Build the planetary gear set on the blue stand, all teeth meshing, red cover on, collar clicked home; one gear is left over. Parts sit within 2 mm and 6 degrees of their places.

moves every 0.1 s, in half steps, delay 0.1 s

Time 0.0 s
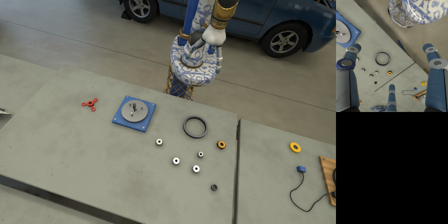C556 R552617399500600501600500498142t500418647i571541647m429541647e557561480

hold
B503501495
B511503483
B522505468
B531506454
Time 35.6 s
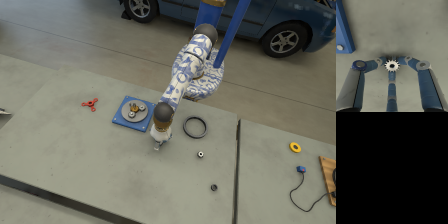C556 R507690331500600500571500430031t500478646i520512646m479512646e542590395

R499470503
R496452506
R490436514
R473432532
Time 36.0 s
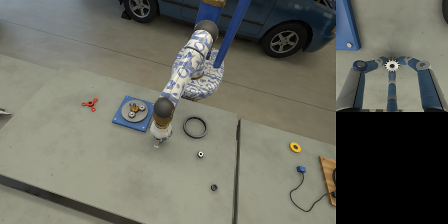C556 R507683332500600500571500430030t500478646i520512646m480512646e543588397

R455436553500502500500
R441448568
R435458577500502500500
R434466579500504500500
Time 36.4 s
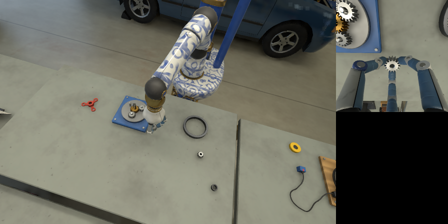C556 R497670344500600500570500429030t500478646i520512646m480512646e541580406

R432468580
R432470580500502500500e487482536
R432470580500502500500
R434474579502504499500
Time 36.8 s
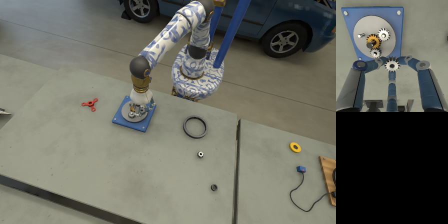C556 R481663362500600499569499427030t500478646i520512646m480512646e537574417

R435480577
R442496566
R456514551500502500500
R471536533
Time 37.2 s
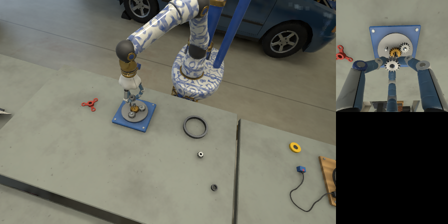C556 R470662375501600499568499426030t500478646i520512646m480512646e533573421

R485548518
R496546506501500502500
R501534502
R502516499i482486490m518489491
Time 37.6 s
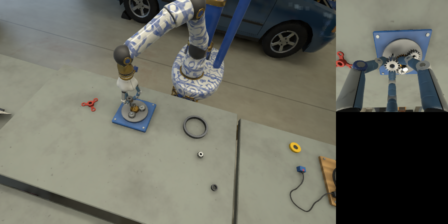C556 R467671379500600499567499426030t500478646i520512646m480512646e530575420

R500504500
hold
hold
R500500500503500501500
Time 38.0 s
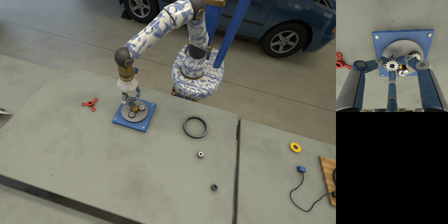C556 R467672379500600499567500426030t500478647i520511646m480512646e530575420

R501502496505502503500
R501504496505502503500
R501508497504502501500
R500510500
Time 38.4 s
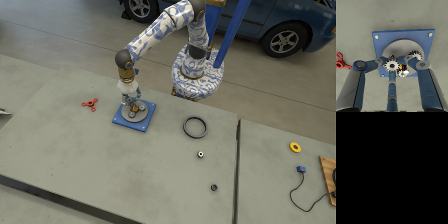C556 R467673378499600503566503425030t500478647i520511646m480512646e530576418

R500510500
R500510500m516488491
R500510500
R500510500
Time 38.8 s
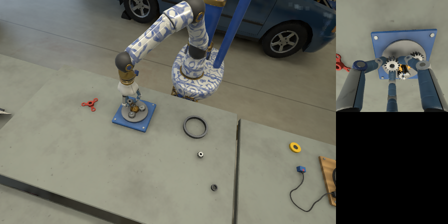C556 R467675378499600503566503425030t500478647i520511646m480512646e529576417

R500510500
R500510500
R500512500
R500512500
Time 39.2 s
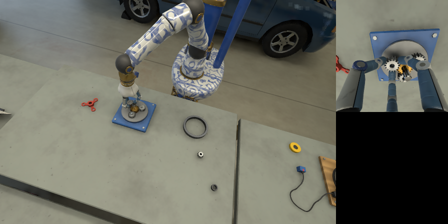C556 R467678378499600503566503425030t500478647i520511646m480512646e529577417

R500510500
R500508500
R500510500
R500508500
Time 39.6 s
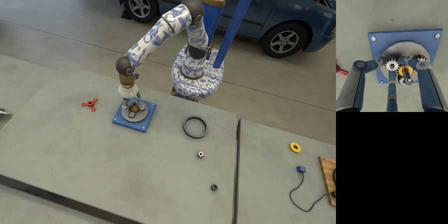C556 R467680378499600503566503425030t500478647i520511646m480512646e528578416

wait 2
Rt500509496i490493495m508494496
R500496500t500501500i499500500m501500500
R500486500t500499500i501500500m499500500
R501470502t500499500i501501500m499501500
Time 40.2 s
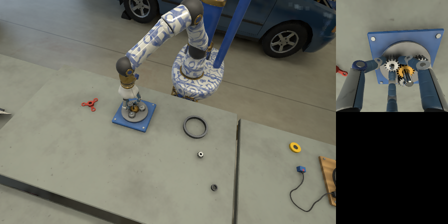C556 R467680378499600503566503425033t500476647i522512647m479513646e528578416

R501446502t500498500i501501500m499501500
R502430499t500498499i502501499m498501499
R511430496t500491500i507504500m492504500
R527442493t500486500i512507500m487507501
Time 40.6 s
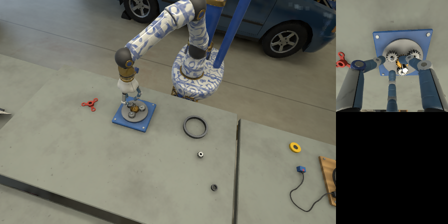C556 R468669378499600503566503425037t500474647i523513646m477514646e530575419

R553462489t500483500i515509500m484509501
R578482480499500498500t500483499i516509500m483509500
R595502476t500483500i516509500m483509500
R603516474t500482500i516509500m483509500
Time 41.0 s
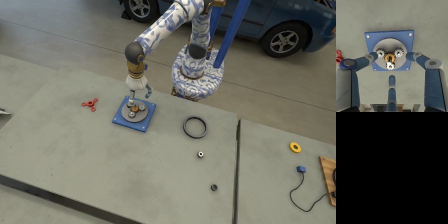C556 R480662375499600502566502425077t500453646i540523647m459524647e537571424

R609522472499500498500t500482500i516509500m484510500
R607524473t500482500i516510500m484510500e541490509
R607522473t500482500i516510500m484509500
R607522473499500498500t500484500i514508500m488507500
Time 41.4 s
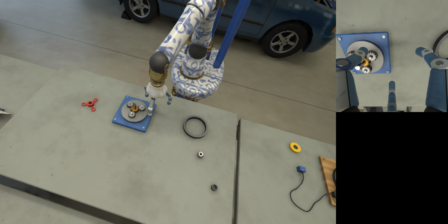C556 R505667368499600502566502425131t500427647i563537647m436537647e547567427

R609522474t500492500
R607524475497500499500t500497500
R607524473
R607522473
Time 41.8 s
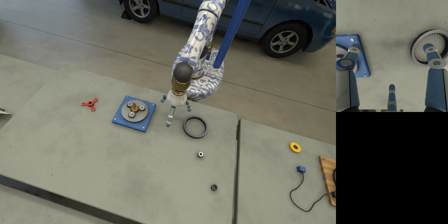C556 R528672363499600501566501425142t500418647i571541647m429541647e553567427

R605522473499498496500
R602524476
R586528480
R570532483
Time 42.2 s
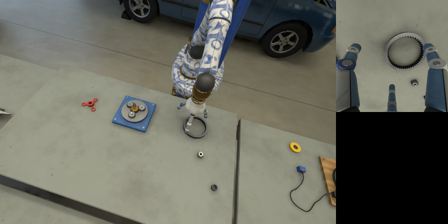C556 R547677358500600501566501425142t500418647i571541647m429541647e557568425

R540534489
R517530494
R504518499
hold
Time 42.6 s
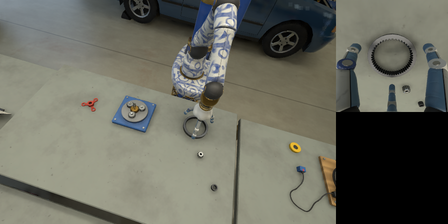C556 R554683356500600501566500425142t500418647i571541647m429541647e560570420

hold
hold
R500508500t500502500i498499500m502499500
R500516500t500505501i494496502m506496502
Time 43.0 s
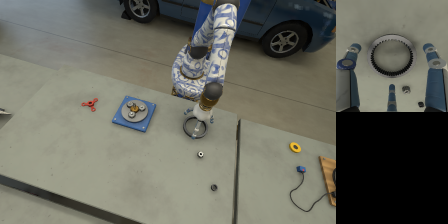C556 R554684356500600500566500425142t500419647i571541647m430541647e560570419

R499522498t500502500i498499500m501499500
R498524501t500505501i493496502m506496502
R500520500t500499499i502501499m498501499
R500514500t500498499
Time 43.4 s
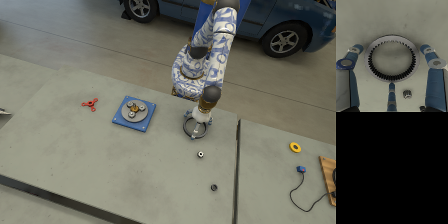C556 R554688356500600500567500425136t500423648i565538648m434538648e560571417

hold
Rm498501499
hold
R500500500
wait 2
Rt500506500i497498500m504498500
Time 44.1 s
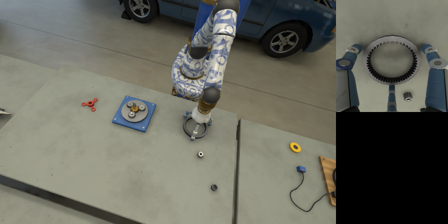C556 R554690356500600500567500425134t500426647i566538647m435537647e560572416

hold
Rt500505500i497498500m504498500
Rt500503500i497499500m503498500
Ri497499499m503498500
Rt500502500i497499500m503498500
Rt500503500i497498500m499501500
Rt500498500i496498500
Rt500502501i495497501m506497501
Rt500513503i484490503m519489503
Rt500523502i472483502m531482501
Rt500525501i467481500m533481500
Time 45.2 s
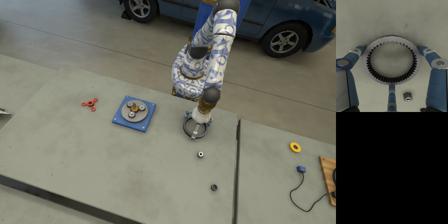C556 R554690356500600500567500425126t500429647i561535647m438536647e560572416

R498492501
R500480500
R496460501498500501500
R491442503i467482500
R470430506
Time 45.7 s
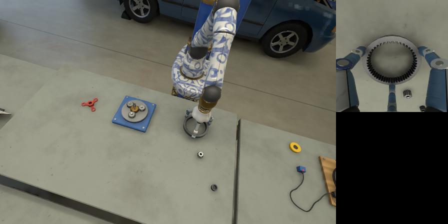C556 R554686356500600500566500425125t500430647i561535647m439536647e560571418

R444432510
R421442516
R407458519
R399466519500502500500
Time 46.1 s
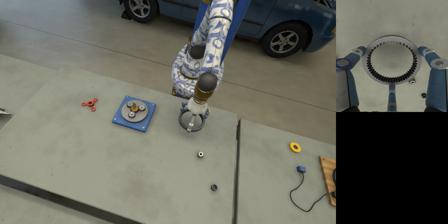C556 R541672358500600499566499425125t500430647i560535647m439536647e555567427

R395472520
R396474522
R395474520e482502496
R395474520
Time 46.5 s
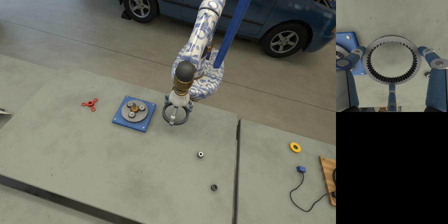C556 R522668362501600499566499425125t500430647i560535647m439536647e551567429

R397474520
R396474522501502502500
R396474522
R397478520
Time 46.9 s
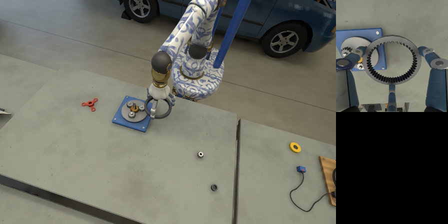C556 R498662367501600500566499424125t500430647i560535647m439536647e544568426

R399484519
R415500516
R433516514
R456534508m533481500
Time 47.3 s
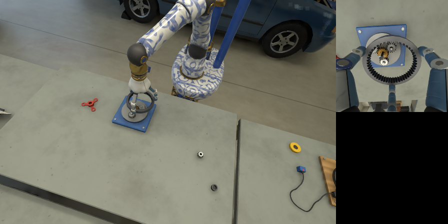C556 R480661370501600500566499424125t500430647i560535647m439536647e537571422

R478548503
R494550500
R501540502
R501522502
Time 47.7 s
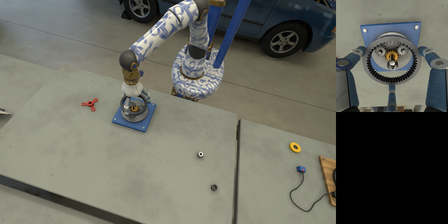C556 R474670371501600500565499424125t500430647i560535647m439536647e533575418

R501506502
hold
hold
hold
hold
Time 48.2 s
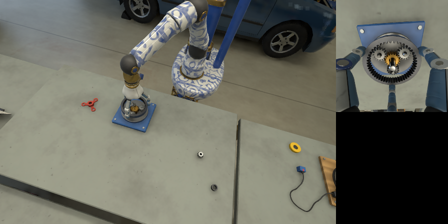C556 R474674372500600500565500424125t500430647i560535647m439536647e532576417

R502498499
R501498497500502500500
R501502497
R500504500
R500506500
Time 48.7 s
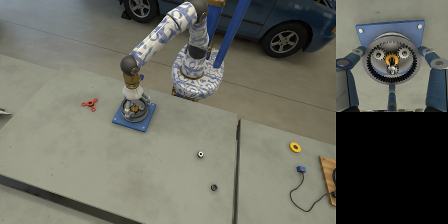C556 R474675371500600500565500424125t500430647i560535647m439536647e532576417

R500506500
R500506500
R501506502
R500506500i467483500m534482500
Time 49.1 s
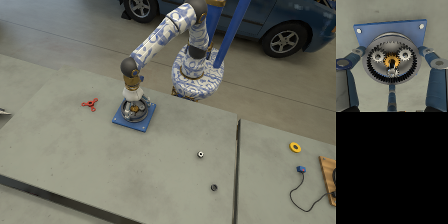C556 R474677371500600500565500424125t500430647i560535647m439536647e531576416

R500506500
R500506500
R502506499
R502506499
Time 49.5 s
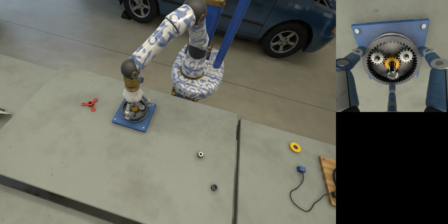C556 R474680371500600500565500424125t500430647i561535647m439536647e531577415

R500506500
hold
R501500502
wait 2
Rt501512501i483491502m517490502
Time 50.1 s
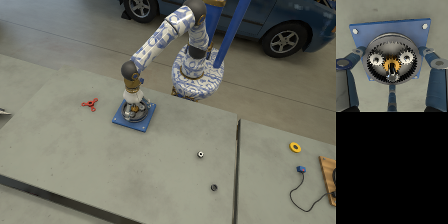C556 R474681371500600500565500424125t500430647i561536647m439536647e530578415

R500498500t500499500i500500501m500500501
R500484500i501500500m499500500
R500468500t500499500i501501500m499501500
R501448502500500500500t500499500i501501500m499501500
R501440502t500495500i504502500m496502500
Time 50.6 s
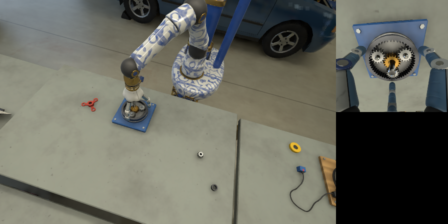C556 R474675371500600500565500424129t500428647i562537647m437537647e532576417

R500446500t500494500i504502500m496502500
R500460500i503501500
R500478500
Ri501500500
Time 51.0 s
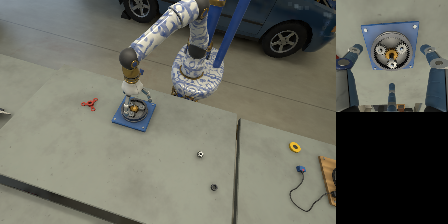C556 R474666371500600500565500424139t500422647i567539647m433540647e533574419

hold
hold
R492490503t500503500i498499500m501498500
R482482504t500509500i493496500m506496500
R456482508500502500500t500511500i491495500m509494500e484512489
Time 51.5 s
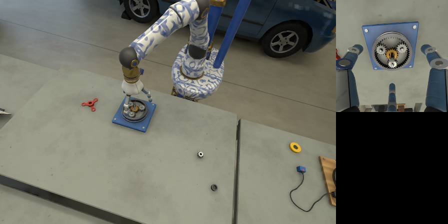C556 R473665372500600500565500424137t500424647i566538647m434538647e533574420

R432492512500504500500t500509499i491495499m509495499
R410506515500506500500t500506499i491495499m509495499
R399516519500506500500t500505500i491495500m509495500
R393520519500508500500t500505500i490494500m510494500
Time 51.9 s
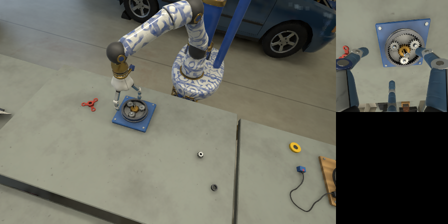C556 R458664374501600500562500422110t500436646i554531646m446531646e523581415

R389522520499508503500t500506500i489494500m511494500
R391522520499508503500t500508500i490494500m510494500
R391524522499508503500t500508500i490494500m510494500
R393530519499508503500t500508500i490494500m510494500
